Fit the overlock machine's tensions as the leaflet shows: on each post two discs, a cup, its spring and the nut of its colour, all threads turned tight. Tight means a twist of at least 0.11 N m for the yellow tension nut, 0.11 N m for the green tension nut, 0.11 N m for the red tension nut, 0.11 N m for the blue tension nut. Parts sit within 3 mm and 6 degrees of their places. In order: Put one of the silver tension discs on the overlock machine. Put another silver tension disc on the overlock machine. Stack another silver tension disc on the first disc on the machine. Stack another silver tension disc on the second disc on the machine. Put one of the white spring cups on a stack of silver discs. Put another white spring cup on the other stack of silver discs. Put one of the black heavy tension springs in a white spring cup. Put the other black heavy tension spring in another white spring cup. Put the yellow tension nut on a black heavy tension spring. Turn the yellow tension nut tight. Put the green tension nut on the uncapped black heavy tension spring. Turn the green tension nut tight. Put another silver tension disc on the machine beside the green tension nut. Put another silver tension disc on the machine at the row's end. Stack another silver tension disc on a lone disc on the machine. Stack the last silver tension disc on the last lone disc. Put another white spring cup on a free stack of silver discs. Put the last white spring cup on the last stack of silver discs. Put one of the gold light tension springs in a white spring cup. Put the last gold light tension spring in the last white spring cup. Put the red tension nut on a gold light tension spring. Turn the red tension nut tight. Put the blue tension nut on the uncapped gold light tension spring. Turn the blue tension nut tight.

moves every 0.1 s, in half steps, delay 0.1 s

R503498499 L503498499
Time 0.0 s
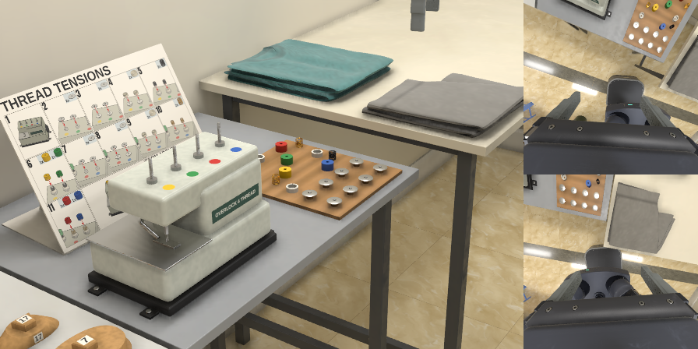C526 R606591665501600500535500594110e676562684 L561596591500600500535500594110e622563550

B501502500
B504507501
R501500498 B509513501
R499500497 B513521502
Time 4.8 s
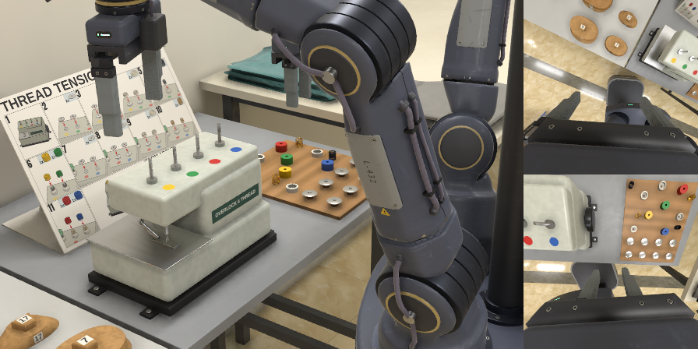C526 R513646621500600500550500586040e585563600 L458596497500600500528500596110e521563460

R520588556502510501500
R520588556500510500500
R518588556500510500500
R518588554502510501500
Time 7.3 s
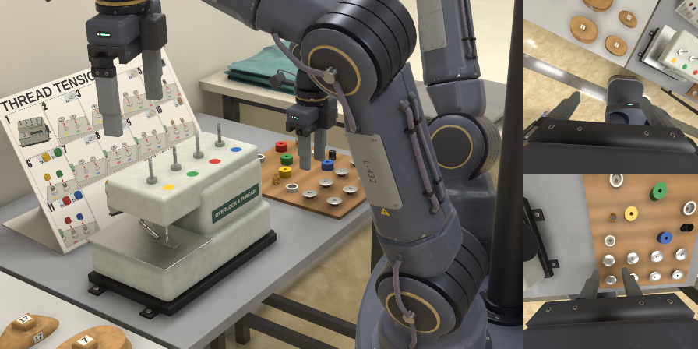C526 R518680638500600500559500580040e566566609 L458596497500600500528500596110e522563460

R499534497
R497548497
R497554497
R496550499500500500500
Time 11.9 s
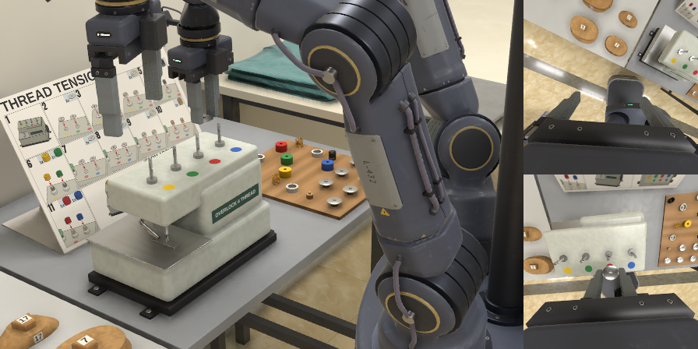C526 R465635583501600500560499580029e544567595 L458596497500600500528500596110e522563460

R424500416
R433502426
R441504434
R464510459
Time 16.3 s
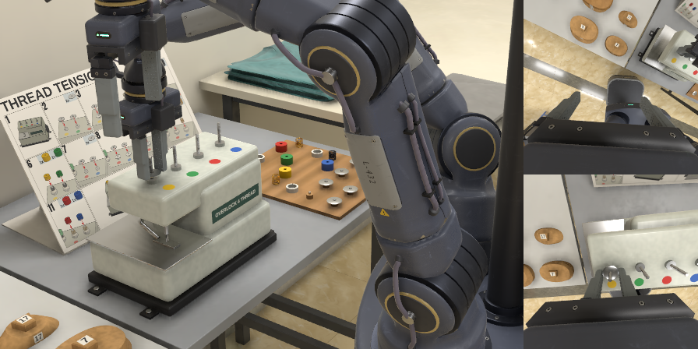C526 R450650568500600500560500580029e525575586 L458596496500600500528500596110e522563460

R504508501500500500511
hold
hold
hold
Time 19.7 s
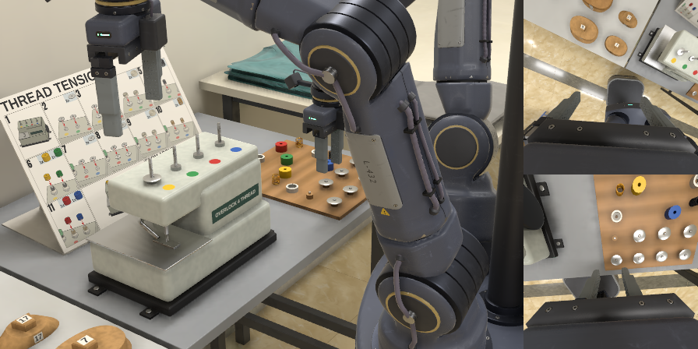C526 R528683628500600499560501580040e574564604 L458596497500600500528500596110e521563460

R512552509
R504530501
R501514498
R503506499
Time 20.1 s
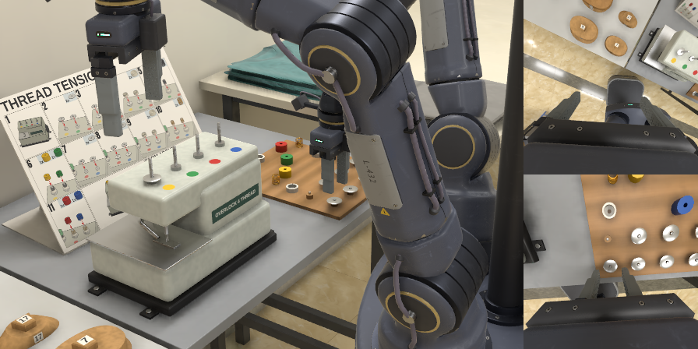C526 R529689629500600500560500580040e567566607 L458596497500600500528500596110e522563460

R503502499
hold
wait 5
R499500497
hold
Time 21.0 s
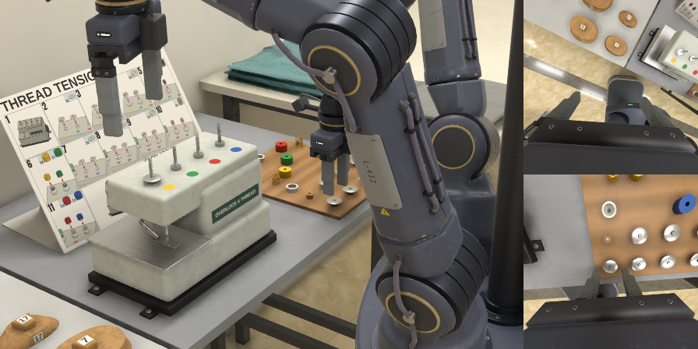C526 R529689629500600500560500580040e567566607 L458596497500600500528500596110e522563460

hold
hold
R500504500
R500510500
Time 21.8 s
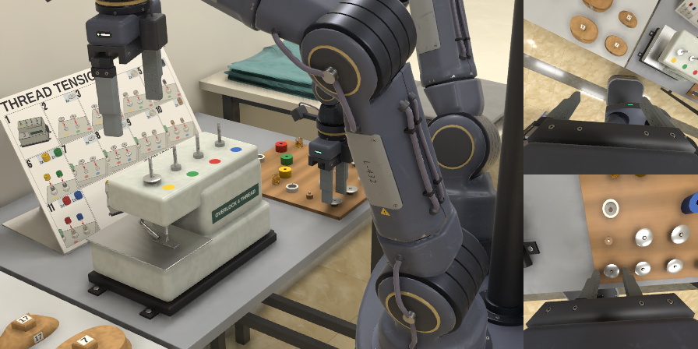C526 R528695629500600500560500580040e561568610 L458596497500600500528500596110e522563460

hold
hold
hold
R502498501500500500481
hold
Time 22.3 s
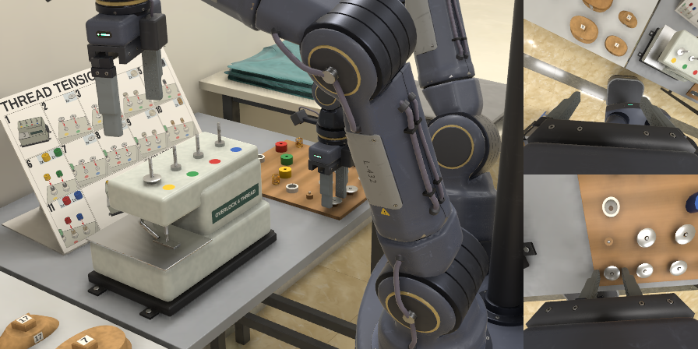C526 R528696629500600500560500580040e560568610 L458596497500600500528500596110e522563460

hold
R501500498
hold
hold
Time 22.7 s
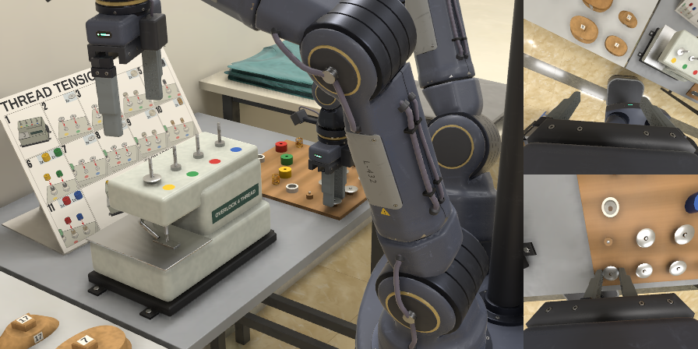C526 R528696629500600500560500580029e560568610 L458596497500600500528500596110e522563460

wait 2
R501488498
R501472498
R498446493
R492426486
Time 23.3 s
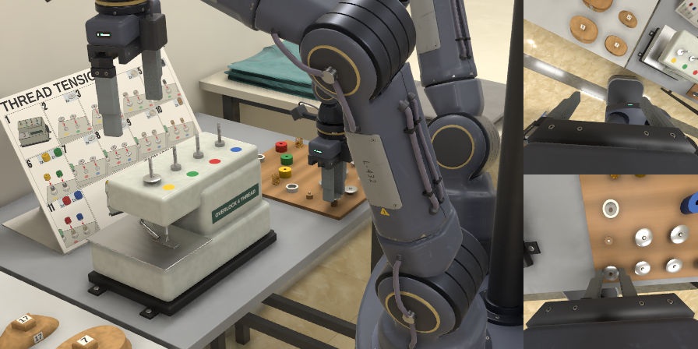C526 R528688628500600500560500580029e566566607 L458596497500600500528500596110e522563460

R479414471
R467410456
R461406445
R461410445
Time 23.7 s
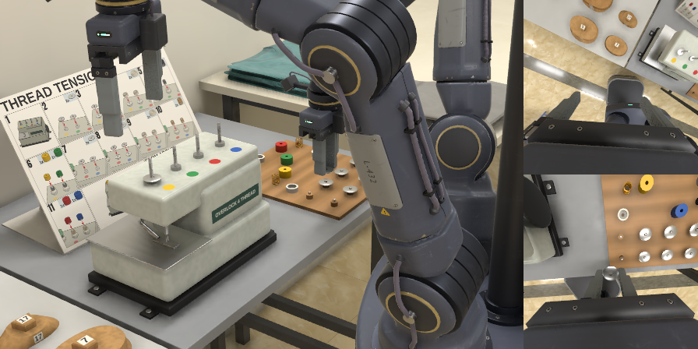C526 R522671620500600500560500580029e579563601 L458596497500600500528500596110e522563460

R459412444
R455414443
R448416440
R442424442
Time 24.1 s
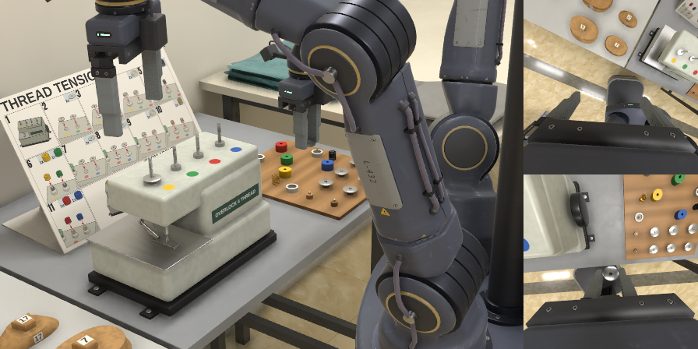C526 R510651607500600500560500580029e583563601 L458596497500600500528500596110e521563460

R432432441
R425442442
R416450443
R410460443
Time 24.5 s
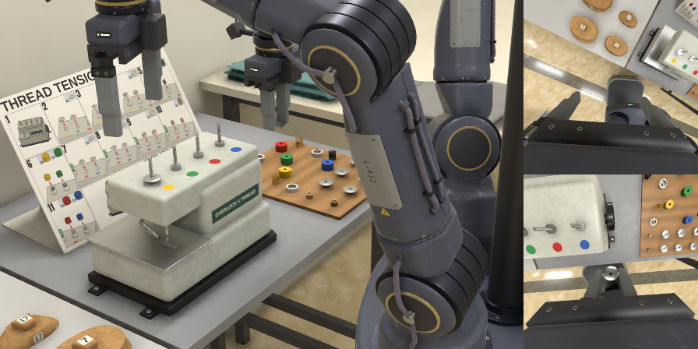C526 R494639596500600500560500580029e572563600 L458596497500600500528500596110e521563460

R405472446
R402482449
R400490454
R400496454
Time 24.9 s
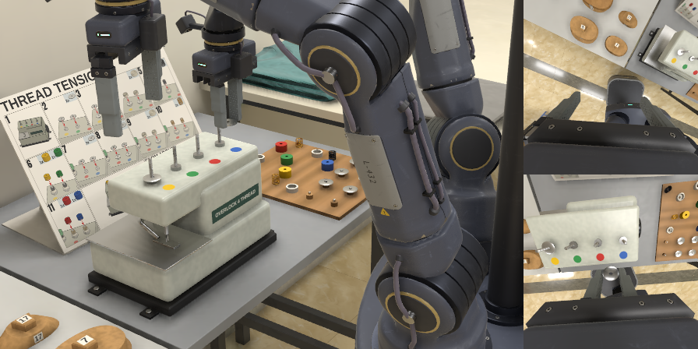C526 R475636586501600500560500580029e551565597 L458596497500600500528500596110e522563460

R412502461
R426508468
R456512481
R481516493
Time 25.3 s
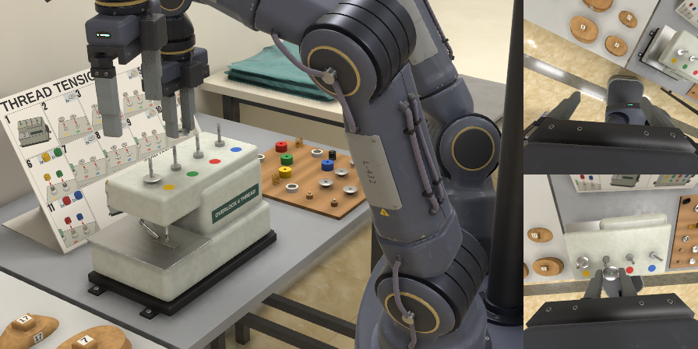C526 R460638580501600500560500580029e536570592 L458596496500600500528500596110e522563460

R496512499
R500508500
hold
hold
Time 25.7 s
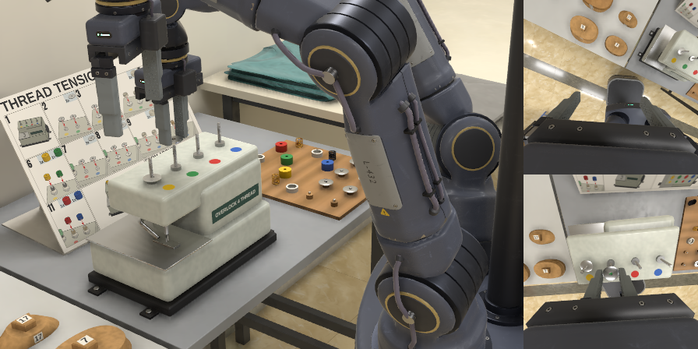C526 R459640579500600500560500580029e535570592 L458596496500600500528500596110e522563460

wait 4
R504498501
hold
hold
hold
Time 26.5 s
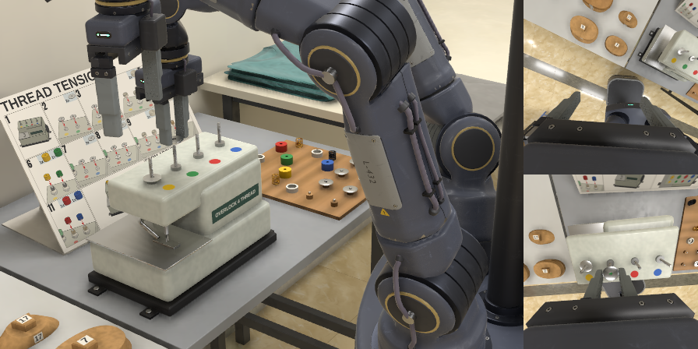C526 R459640579500600500560500580029e536570592 L458596496500600500528500596110e522563460

R502500501
R502502501
R502506501
R500508500
R500510500
R503510499
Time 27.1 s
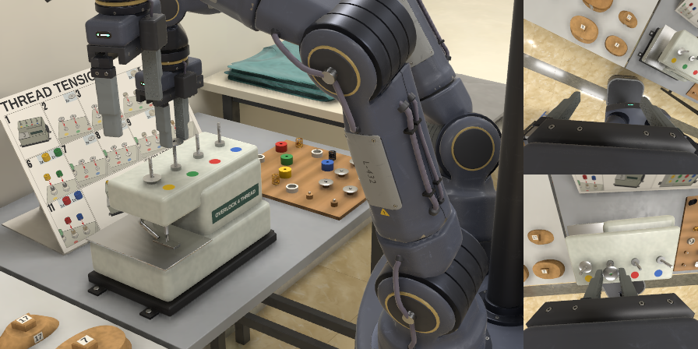C526 R459641580500600500560500580029e535570592 L458596496500600500528500596110e522563460

R504510500
R502508501
R502508501
R502510501
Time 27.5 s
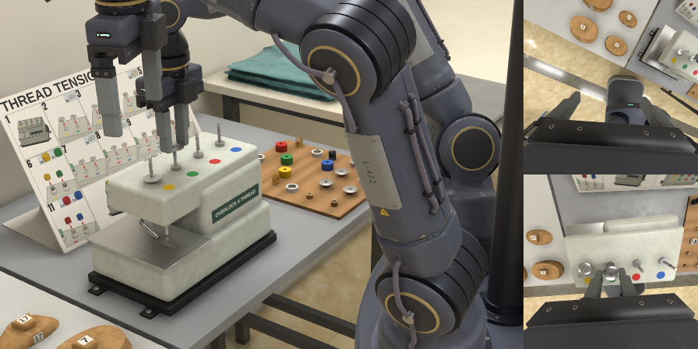C526 R459644580500600500560500580029e535571592 L458596496500600500528500596110e522563460

R502510501
R502510501
R503510499
R503510499
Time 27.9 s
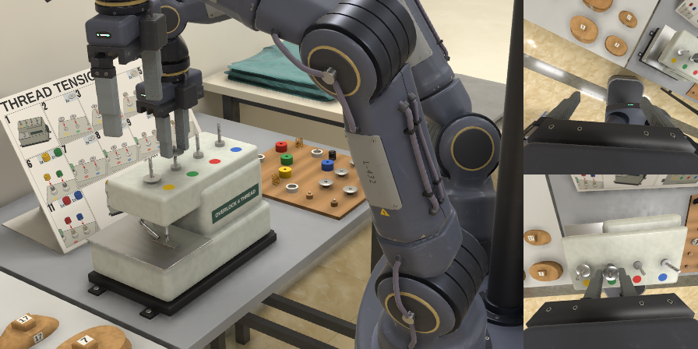C526 R459646580500600500560500580029e534571592 L458596496500600500528500596110e522563460

R502510501
R502508501
R502508501
R503510499
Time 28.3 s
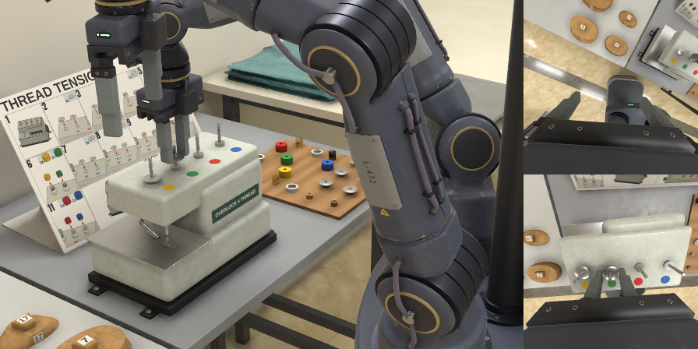C526 R459648580500600500560500580029e534571592 L458596496500600500528500596110e522563460

R502510501
R502510501
R502508501500500500511
hold
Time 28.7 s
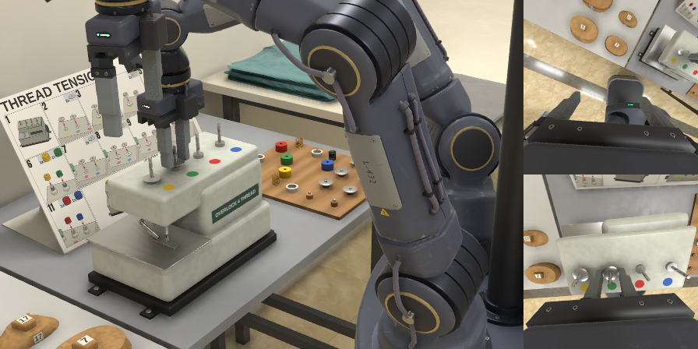C526 R459651580500600500560500580029e533571592 L458596496500600500528500596110e522563460

hold
hold
hold
R503498499
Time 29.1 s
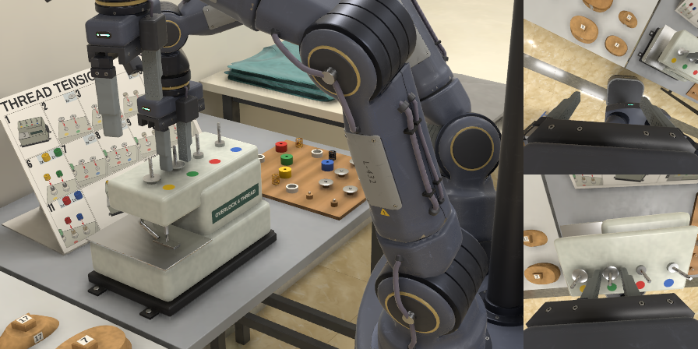C526 R459651580500600500560500580040e533571592 L458596496500600500528500596110e522563460

hold
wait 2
R502486501
R502470501
R504444501
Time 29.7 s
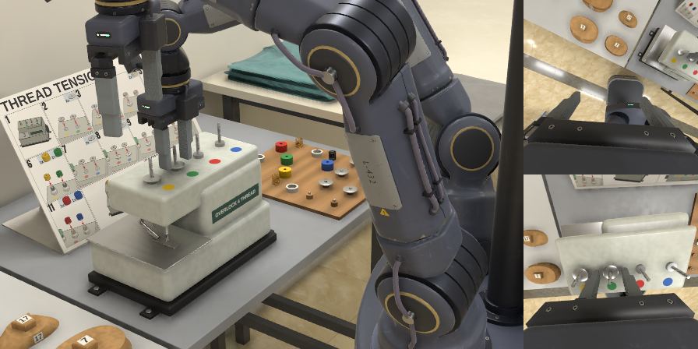C526 R459648580500600500560500580040e534571592 L458596496500600500528500596110e522563460

R508426507
R534440534
R561466561
R577486580 L504498501
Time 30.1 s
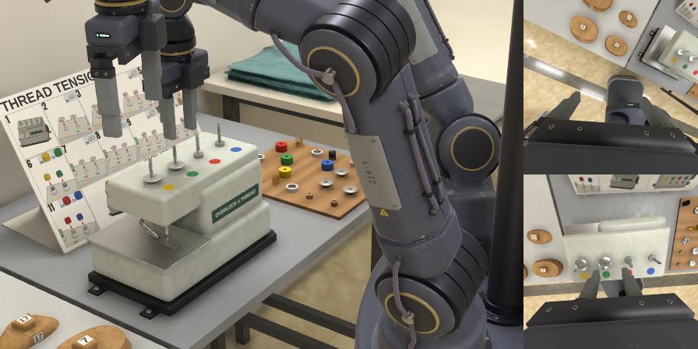C526 R465637586500600500560500580040e543568595 L458596496500600500528500596110e522563460

R580494583
R580502583
R580508583
R580516583
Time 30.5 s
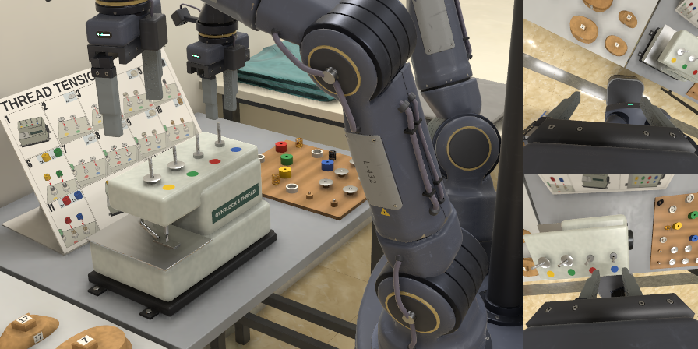C526 R484638606500600500560501580040e559564601 L458596497500600500528500596110e522563460

R579522580
R576532577
R574542576
R571552573
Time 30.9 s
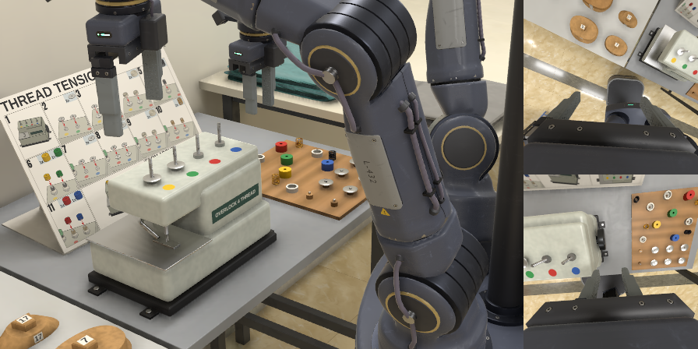C526 R497644620500600499560501580040e571563603 L458596497500600500528500596110e522563460

R568560570
R566568565
R561574561
R558580558
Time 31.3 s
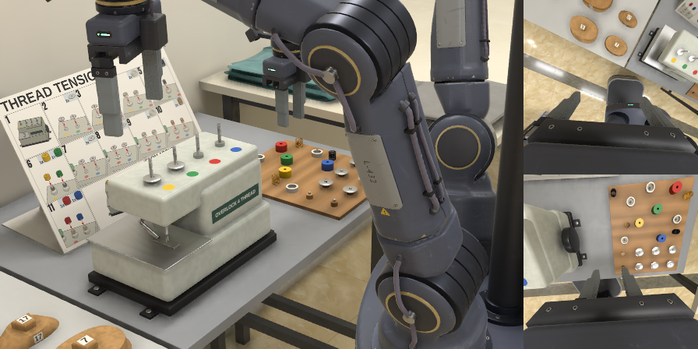C526 R511658634500600499560501580040e574564604 L458596497500600500528500596110e522563460

R554582556
R555582554
R553582554502500501500
R543582544
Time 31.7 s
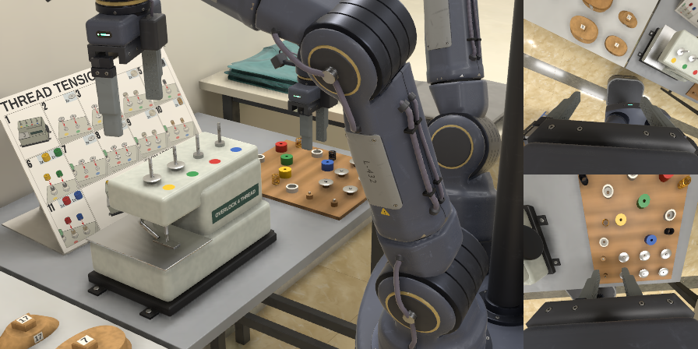C526 R523678647500600500560500580040e568566608 L458596497500600500528500596110e522563460

R530574528
R517554513
R505532504
R500514500
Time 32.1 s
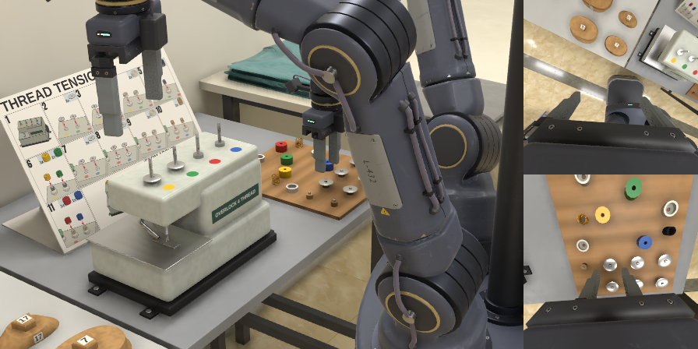C526 R526688650500600500560500580040e562570614 L458596497500600500528500596110e522563460

R501508498
hold
hold
hold
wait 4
